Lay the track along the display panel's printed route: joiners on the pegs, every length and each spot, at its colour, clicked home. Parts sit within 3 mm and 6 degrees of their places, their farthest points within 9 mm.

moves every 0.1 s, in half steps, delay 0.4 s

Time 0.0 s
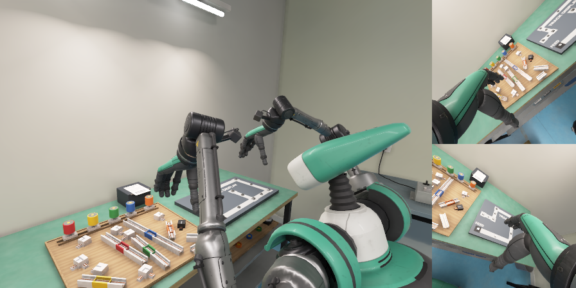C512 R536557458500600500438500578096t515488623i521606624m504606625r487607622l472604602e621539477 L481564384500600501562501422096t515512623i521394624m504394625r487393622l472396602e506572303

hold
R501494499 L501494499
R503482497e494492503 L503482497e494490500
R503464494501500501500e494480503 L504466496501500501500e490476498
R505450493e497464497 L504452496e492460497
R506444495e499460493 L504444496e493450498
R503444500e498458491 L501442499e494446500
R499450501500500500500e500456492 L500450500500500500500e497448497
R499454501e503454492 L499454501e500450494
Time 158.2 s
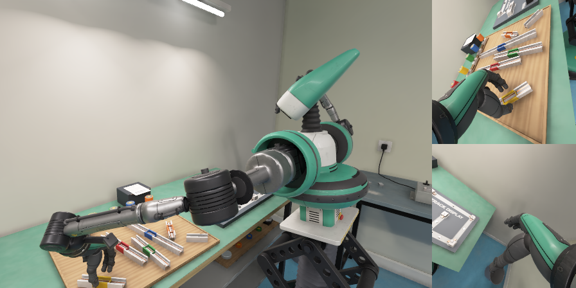C512 R599520572500600500425500567096t515488623i521606624m504606625r487607622l472604602e666540550 L424621386499600501490500400036t515479625i523427626m507428625r490460566l478461560e497549357

hold
Lt500496500i500504500m500503500
Lt500490500i500510500m500509500
Lt500496499i500503499m500502499
Lt501485496i499508498m500507498r500500498l501499498
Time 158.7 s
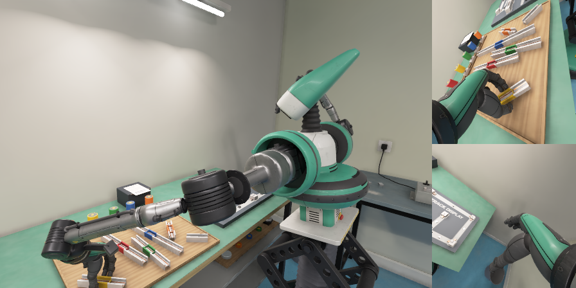C512 R599520573500600500425500567096t515488623i521606624m504606625r487607622l472604602e666540550 L425625386499600500490500400036t515479625i523427626m507428625r490460566l478461560e496549358

Lt500496500i500505500m500504500r500500501l501500500
Lt500503501i500498501m500503501r500500501
Lt501492498i500503499m499503499r501500500l500500499
Lt502477491i499509496m499508495r500500497l500500498
Lt504467485i498515494m499512493l501500497
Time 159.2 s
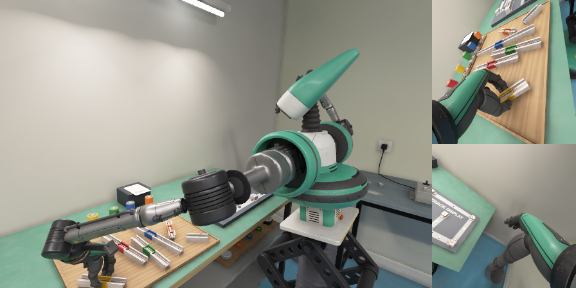C512 R599520573500600500425500567096t515488623i521606624m504606625r487607622l472604602e666540550 L425625386499600500490500400020t515469623i523434625m507434624r490460565l479461559e497549358

Lt503470487m500513494r500500497
Lt503470487i498517494m500516494r500500497l501499497
Li498518494
Lr500500497l500500498
Li498517495r500500497l500500498
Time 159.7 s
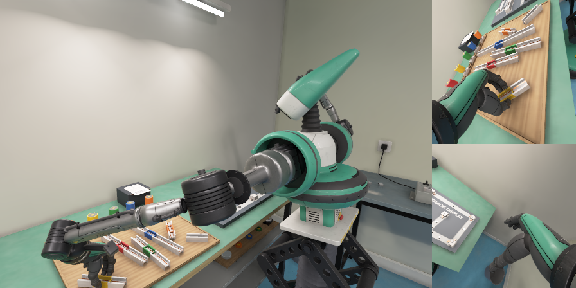C512 R599520572500600500425500567096t515488623i521606624m504606625r487607622l472604602e666540550 L425625386499600500490500400018t516467623i523435625m506435624r490460563l479461557e497549358

L500498500
L500494500r500499497l500499498
L502486504
L503476512501498502500t504471487i497515494m498515493
L507466525500496500500t504472488r499499499l500499499
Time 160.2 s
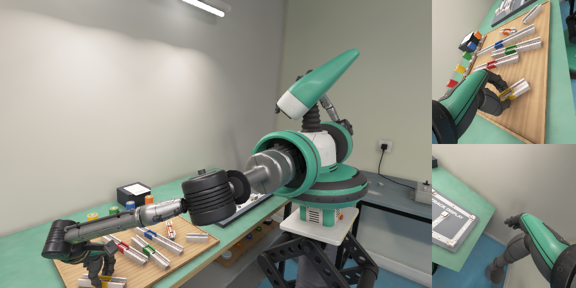C512 R599520573500600500425500567096t515488623i521606624m504606625r487607622l472604602e666540550 L425625386499600501490500400018t515468623i524436625m507436625r490460559l479460553e497549358

L512458543500494500500t504473489i497514495m498514494
L518458562498492501500t504472488r499499499
L523464579498490501500t504470487i498515494m499515493r500498499
L532472593498488501500i498516494l500499500
L537480601498486501500
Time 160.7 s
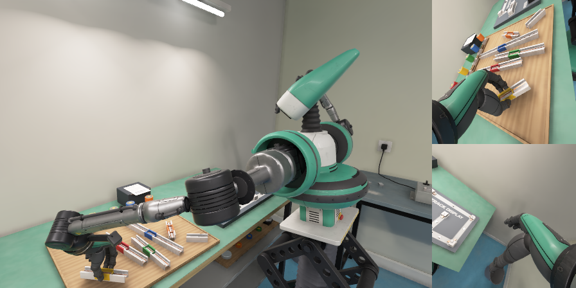C512 R599520572500600500425500567096t515488623i521606624m504606625r487607622l472604602e666540550 L425619390499600500492500400018t515468623i524436625m507436625r490459557l479459551e498548356

L541490604498486501500
L544496605497486499500
L547498604497486499500
L549498603498486501500
L552500600498486501500
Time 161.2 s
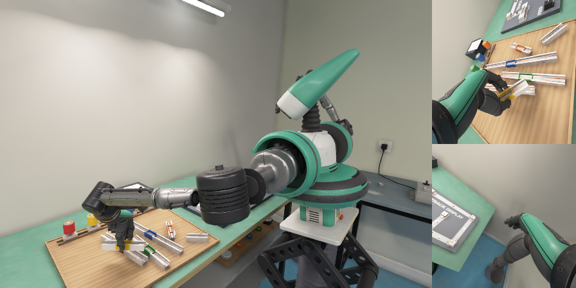C512 R599520573500600500425500567096t515488623i521606624m504606625r487607622l472604602e666540550 L433612411498600498502498400018t515468623i524436625m506436625r490457556l478458551e503545352

L555498601498486501500
L558500599498486501500
L559498596498486501500
L563500595497486499500
L565500594497486499500
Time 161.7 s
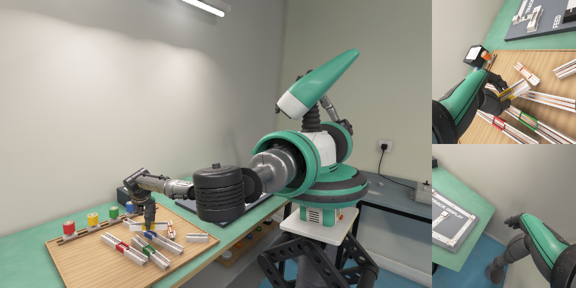C512 R599520573500600500425500567096t515488623i521606624m504606625r487607622l472604602e666540550 L445612437499600495514496401018t515468623i524436625m506436625r490457556l478458551e501545354

L568498591498486501500
L569498590498486501500e458522553
L573498588497486499500e454520566
L574498586497486499500
L577500582498486501500
